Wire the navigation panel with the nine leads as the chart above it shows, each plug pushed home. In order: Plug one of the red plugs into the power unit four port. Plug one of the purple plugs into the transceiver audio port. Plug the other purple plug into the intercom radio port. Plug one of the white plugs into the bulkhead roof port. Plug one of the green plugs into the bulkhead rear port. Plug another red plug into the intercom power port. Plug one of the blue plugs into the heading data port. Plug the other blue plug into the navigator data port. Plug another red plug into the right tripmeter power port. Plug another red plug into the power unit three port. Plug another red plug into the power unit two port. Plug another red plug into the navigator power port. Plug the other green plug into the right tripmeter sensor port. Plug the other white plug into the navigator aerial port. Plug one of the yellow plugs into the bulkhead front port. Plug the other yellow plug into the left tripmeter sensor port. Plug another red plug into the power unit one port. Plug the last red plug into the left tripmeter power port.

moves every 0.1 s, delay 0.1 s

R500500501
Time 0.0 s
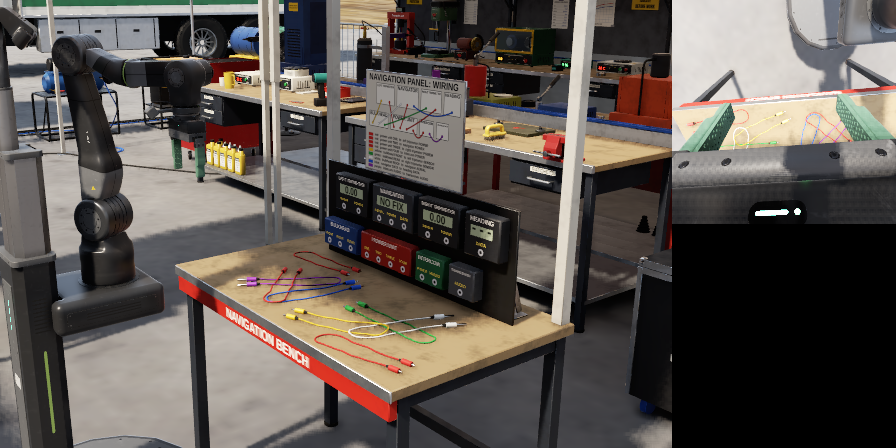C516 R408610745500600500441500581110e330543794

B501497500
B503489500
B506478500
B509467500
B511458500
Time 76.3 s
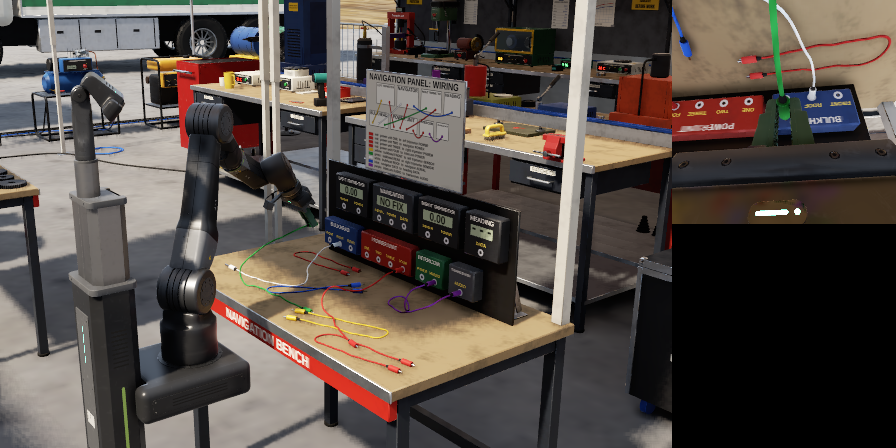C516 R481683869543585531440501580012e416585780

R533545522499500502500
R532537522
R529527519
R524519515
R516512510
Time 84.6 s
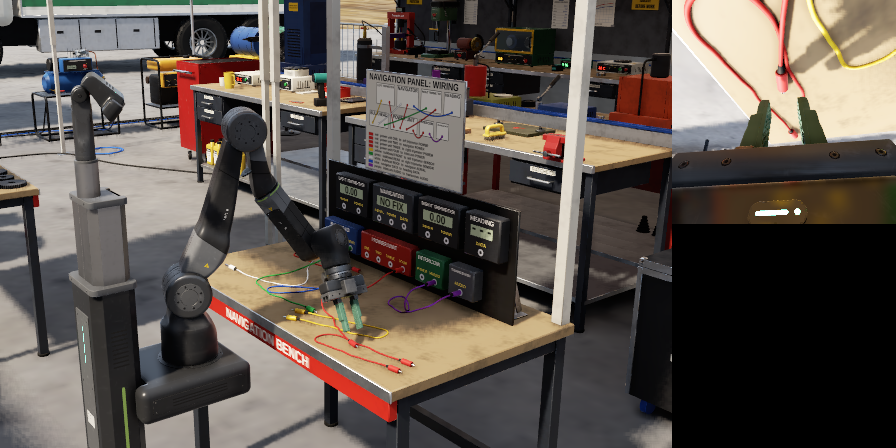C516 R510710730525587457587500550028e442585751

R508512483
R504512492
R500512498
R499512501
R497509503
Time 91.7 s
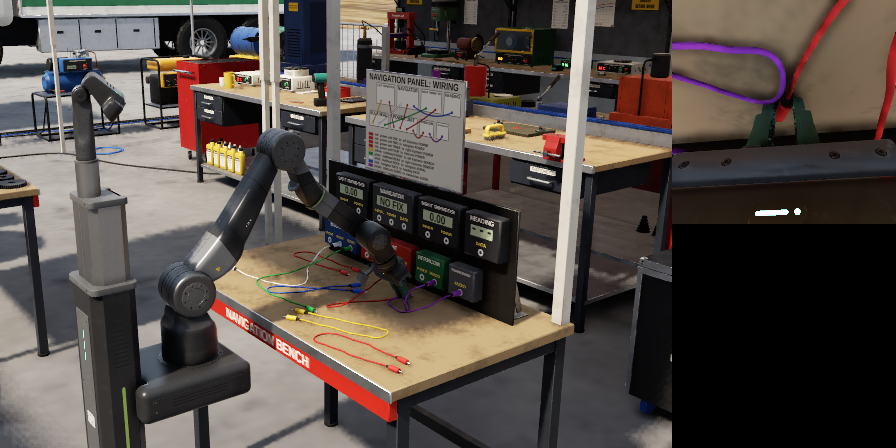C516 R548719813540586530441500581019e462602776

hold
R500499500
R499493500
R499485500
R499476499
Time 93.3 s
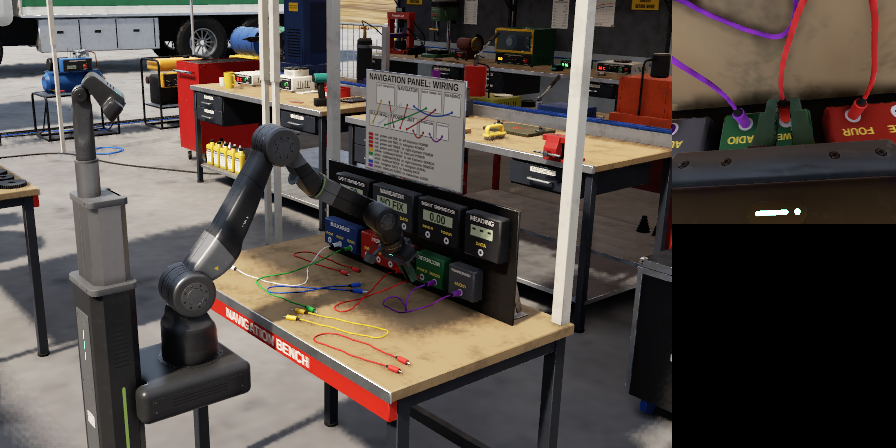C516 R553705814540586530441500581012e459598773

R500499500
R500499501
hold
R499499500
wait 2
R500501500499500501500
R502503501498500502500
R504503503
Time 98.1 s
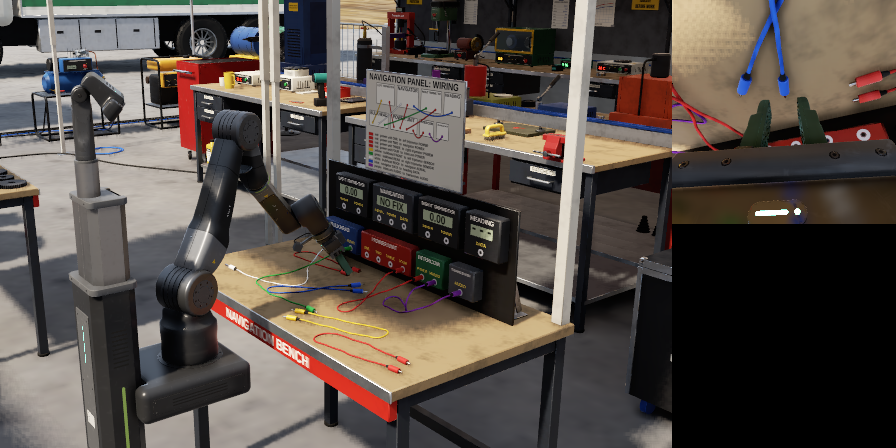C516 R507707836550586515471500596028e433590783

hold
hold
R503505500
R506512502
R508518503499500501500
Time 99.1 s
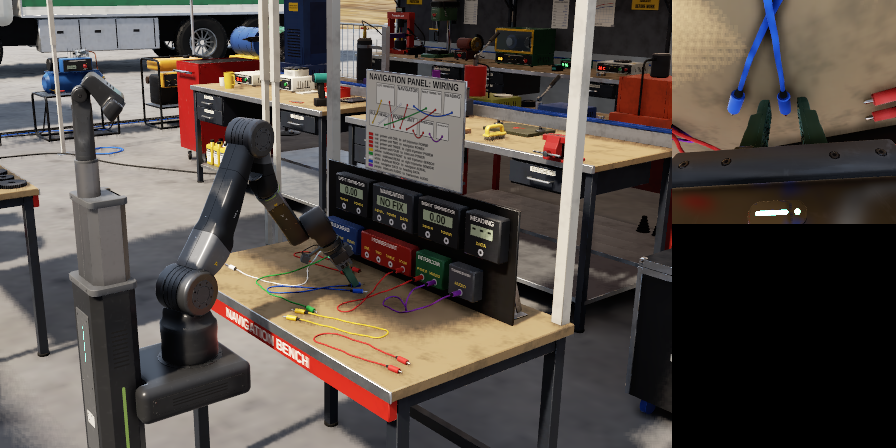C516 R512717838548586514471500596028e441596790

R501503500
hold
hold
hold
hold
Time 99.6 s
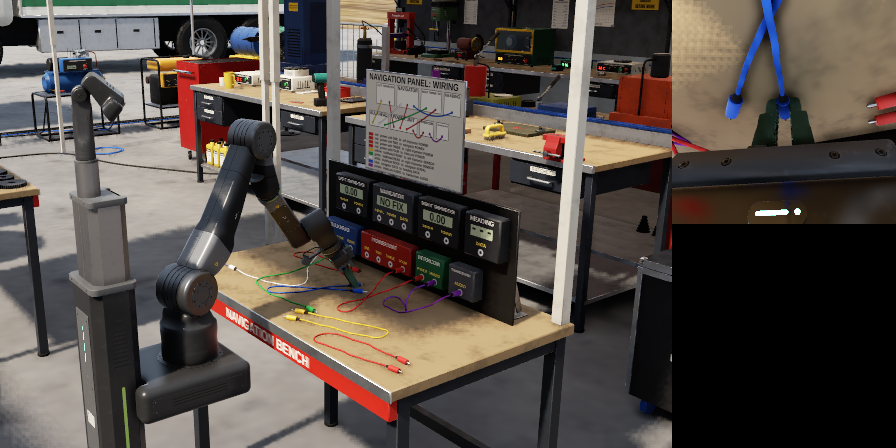C516 R512719838548587514471500596012e442598791

R499498499
R498493499
R497486498
R496475496
R497465492500499500500
R504458486500498500500
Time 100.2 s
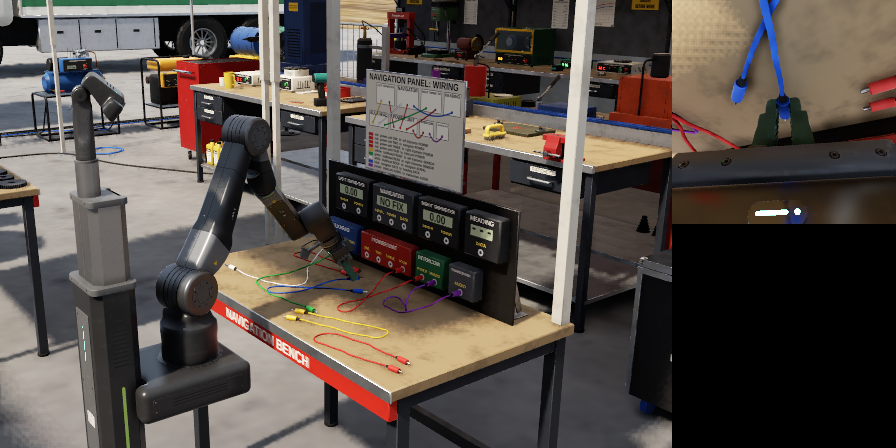C516 R511711837548586514471500596012e438594788

R512455481500497500500
R517454477500496500500
R520453474500495500500
R523457471500495500500
R525464469499495500500
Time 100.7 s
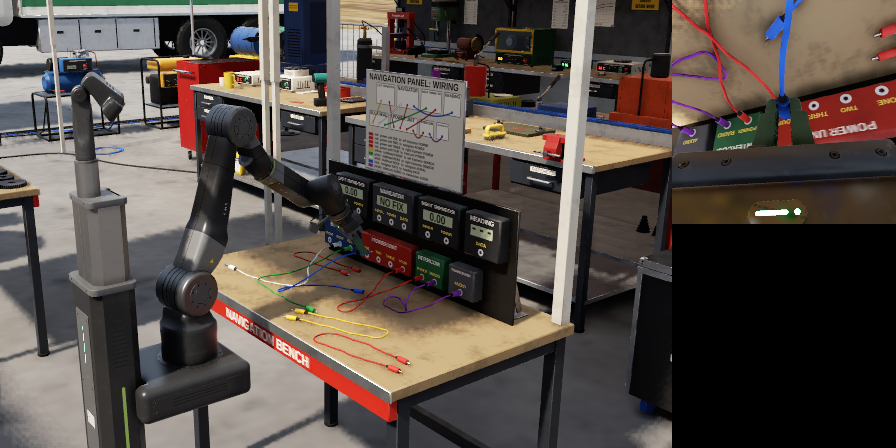C516 R519687826547586519464499593012e431585772

R529475465499495500500
R533484460500495500500
R536490457500496500500
R536492456499496499500
R536493456499495499500
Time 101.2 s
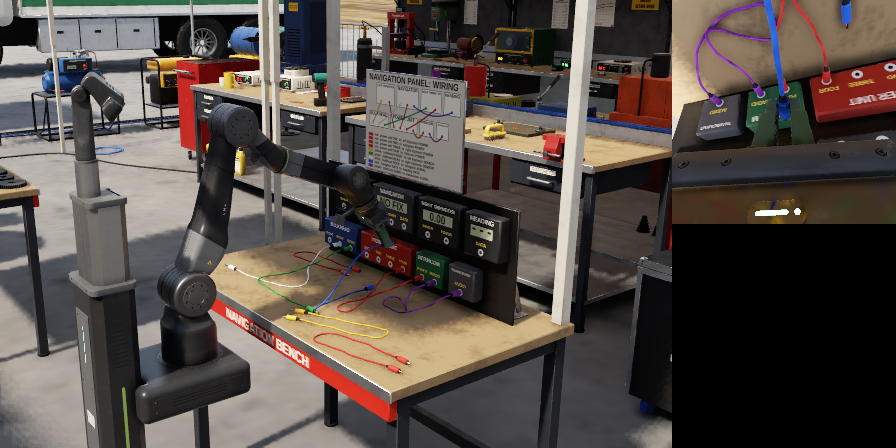C516 R537677805545587523456499590012e433583762

R536492456500495500500
R536492456500495500500
R536492457499495500500
R535492457499495500500
R535492457500495500500
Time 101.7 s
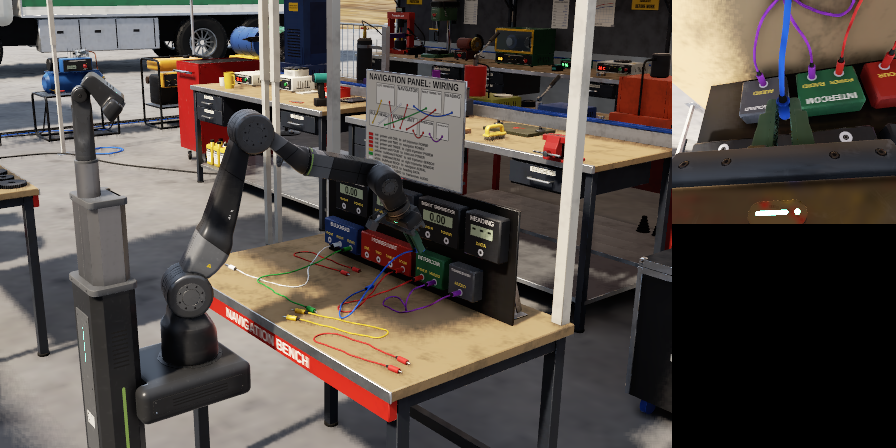C516 R557673782542587526447500585012e445586755

R535492458500496499500
R535493461500496499500
R534496474500497499500
R532499488500498500500
R529502504
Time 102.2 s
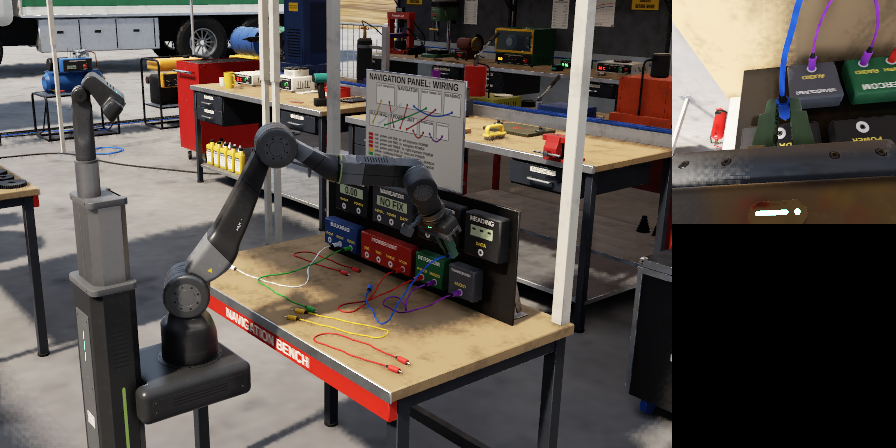C516 R576670763540587530441500581012e460594749

R524504512
R516503513500500499500
R509501508
R503499504
hold
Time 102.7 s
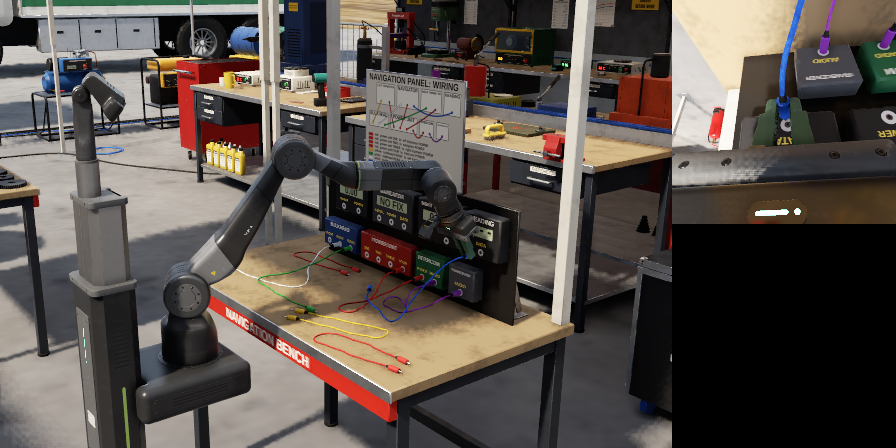C516 R586672768540587530441500580012e471601751

hold
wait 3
R498499501
hold
R498499501
hold
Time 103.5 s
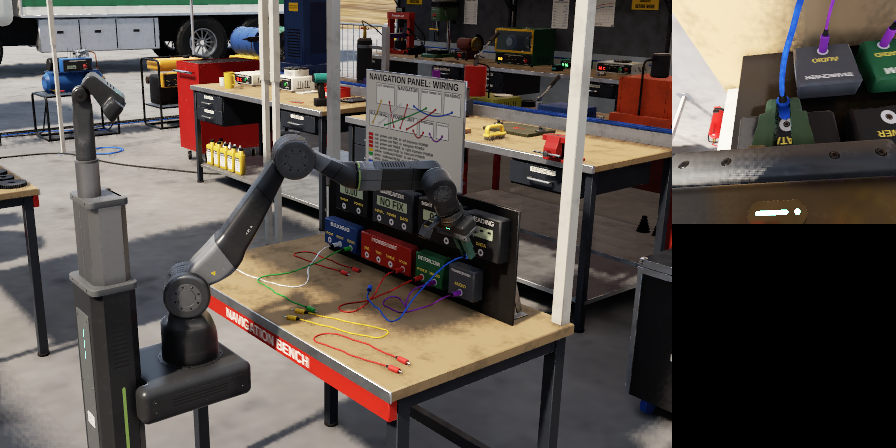C516 R586672768540586530441500581012e471601752

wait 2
R502499502500499500500
R505499505
R506500506
R506498506
R507498507
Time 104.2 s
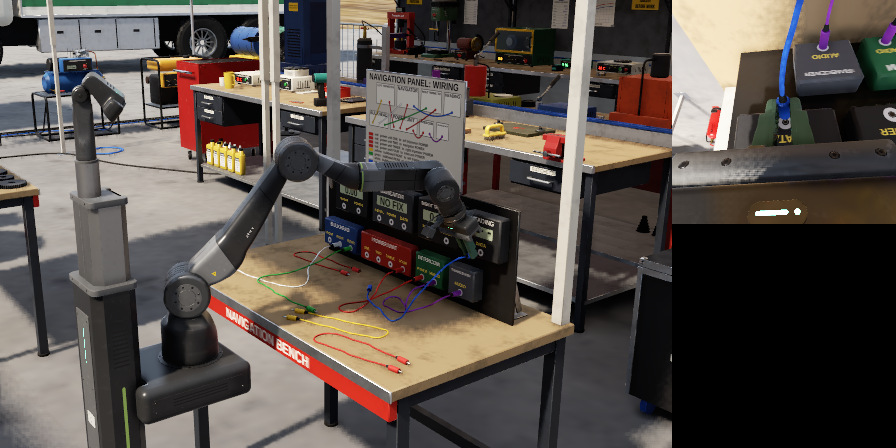C516 R588672770540587530440500580012e473603752

R509499508
R510499509
R510499509
R509499508
hold
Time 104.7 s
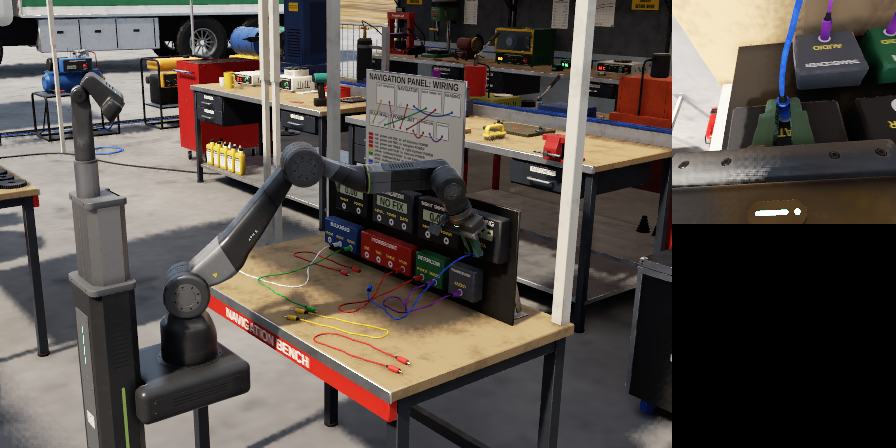C516 R591672772538588529440500580012e477607754

hold
hold
hold
hold
hold
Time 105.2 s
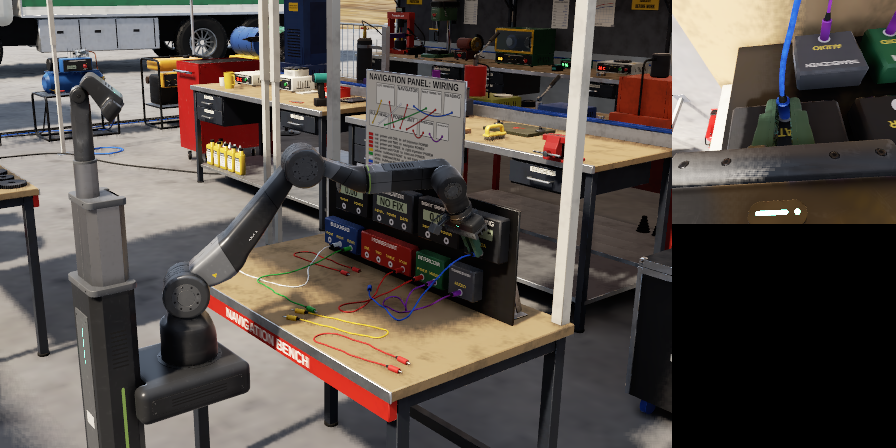C516 R591672772538588529440499580012e477608754

hold
hold
hold
R503499503
R500498501501500497516
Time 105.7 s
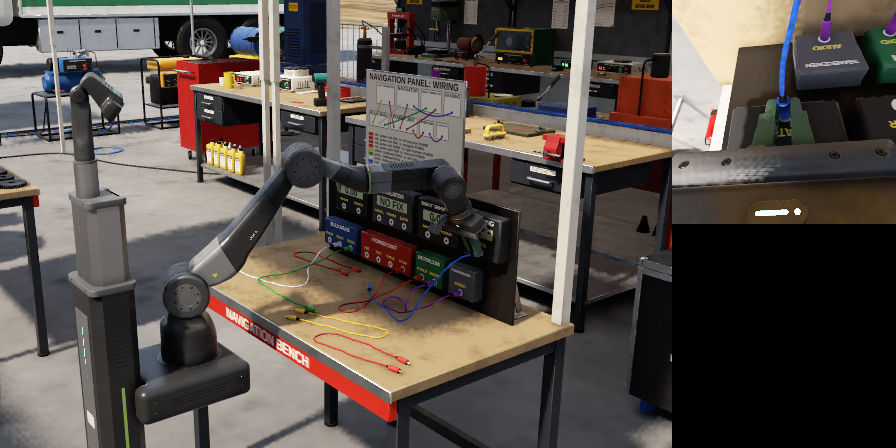C516 R591672772538588529440499580012e477608754

R499498501
R499498501
hold
R498498500
R495494498
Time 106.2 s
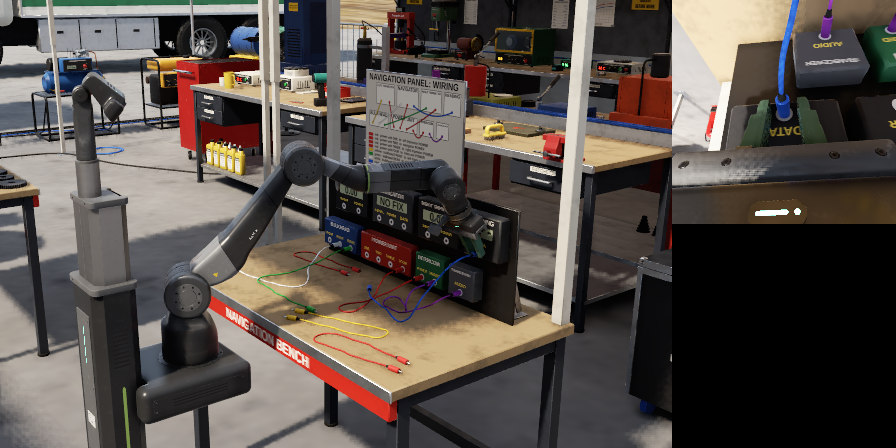C516 R592672773540587530440500580028e476606754

R491490495
R482485491500498500500
R472483489500495500500
R461488491500492500500
R454497498500489500500
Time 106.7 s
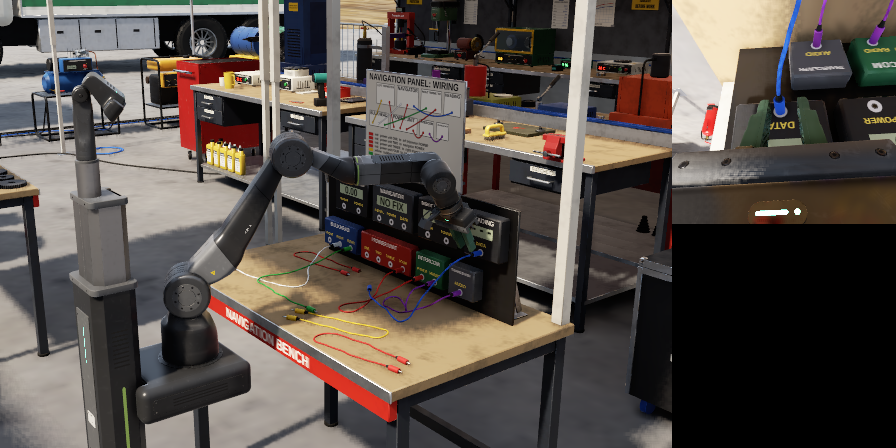C516 R583666768539586532436500577028e469600751

R454508513500486501500
R457516527499485501500
R460522538499485501500
R461523541500485500500
R462525542500485500500
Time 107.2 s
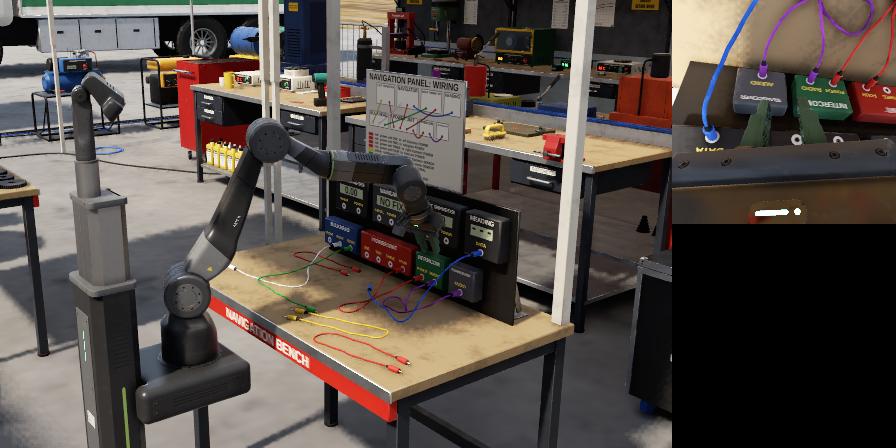C516 R560673780529587540419500558028e456591752

R462524542500485500500
R461524542500485501500
R461524542500485501500
R462524542500485500500
R463524540499486500500
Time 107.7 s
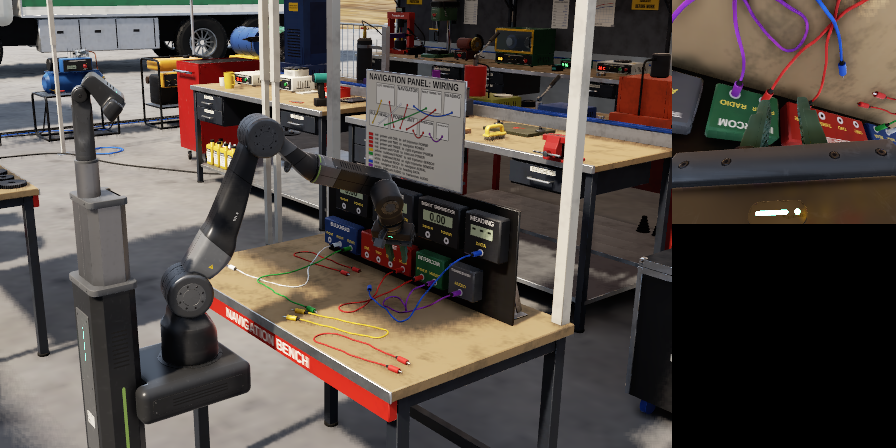C516 R540687803517587546406500533028e451590759

R464524539500486500500
R467525537500486500500
R475526531500488500500
R483525524500490501500
R491520514500492501500
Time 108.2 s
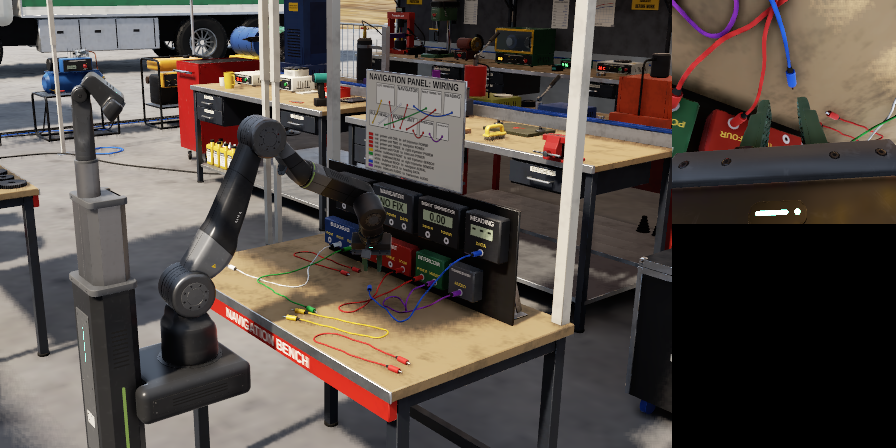C516 R524701822505588548400501510028e450592768

R496513507500495500500
R499506502
hold
hold
hold
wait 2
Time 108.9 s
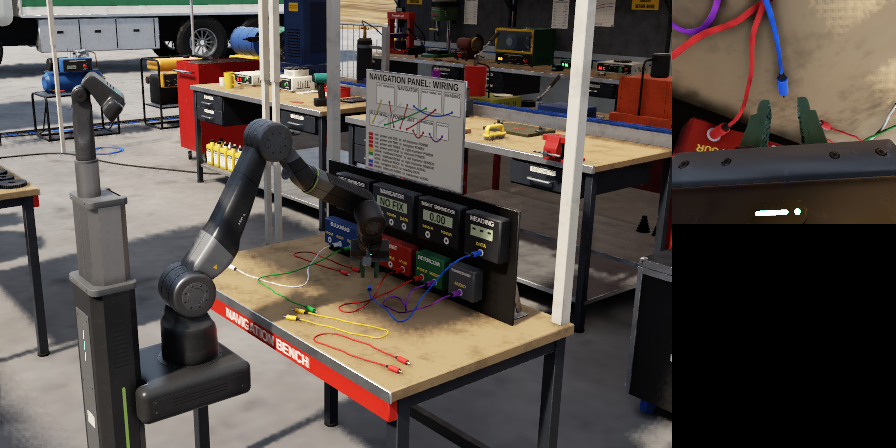C516 R522706825502588548400500503028e454595772

R500499499
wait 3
R500506502
R500513504
R499519507
R499520508
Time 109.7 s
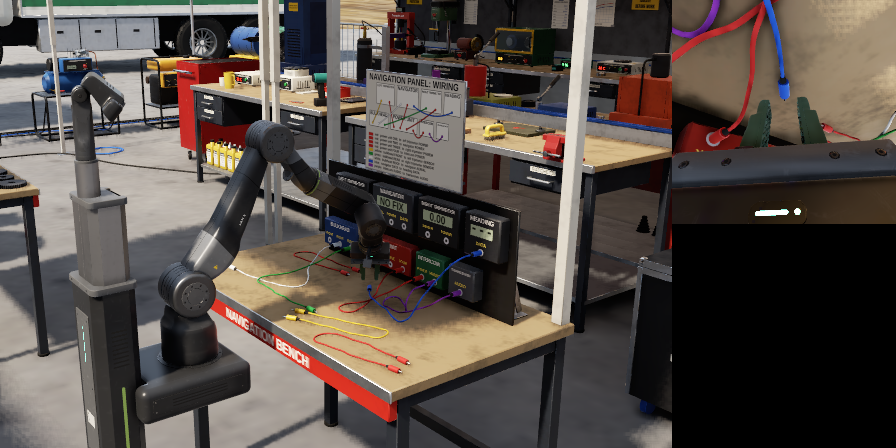C516 R523709826502588548400500503028e456596773

R499517507
R499513505
R499509504
R499506503500500500472
R500502502
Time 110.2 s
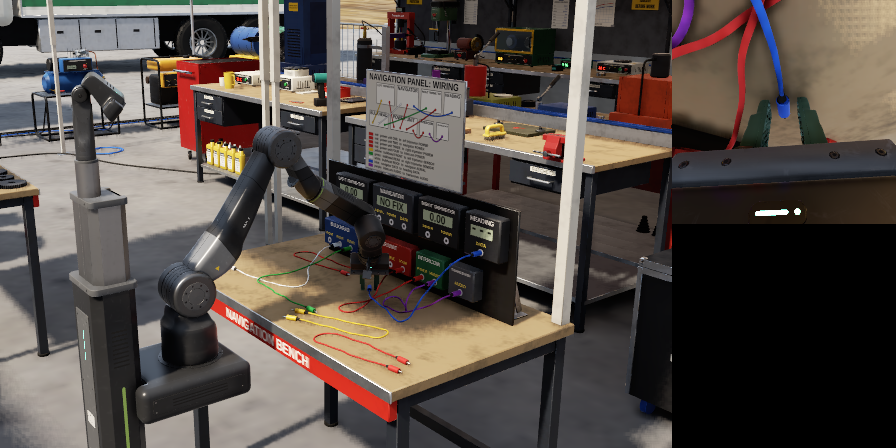C516 R523718830502588548400500503028e460600777

hold
hold
R499499499
R499494497
R499487496
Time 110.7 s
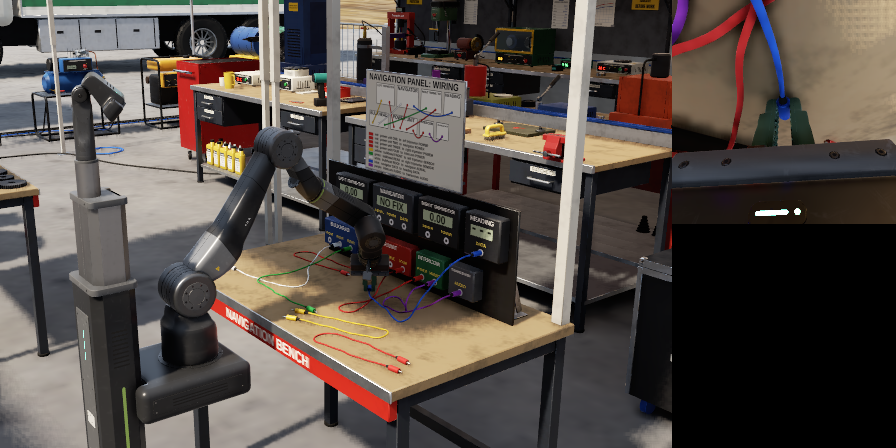C516 R523719830502588548400500503012e460601778

R500475494500502500500
R500465492501505500500
R502456492501512500500
R504451493501519500500
R505447494501524499500
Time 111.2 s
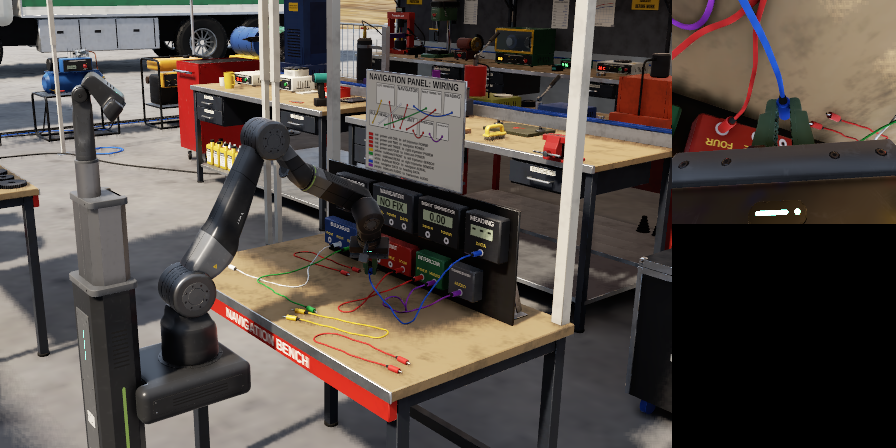C516 R524701827508587548401500516012e452594772

R506446494501527499500
R508447495501528499500
R510451497501528499500
R514464502501527499500
R519478507501524499500
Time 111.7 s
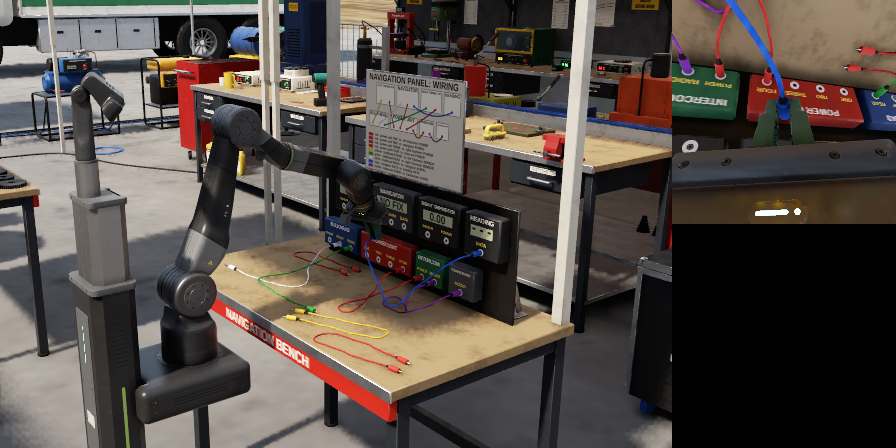C516 R528674824532586540421501562012e435584764

R522494512501519499500
R522502514501514499500
R517503511501508500500
R510501507
hold
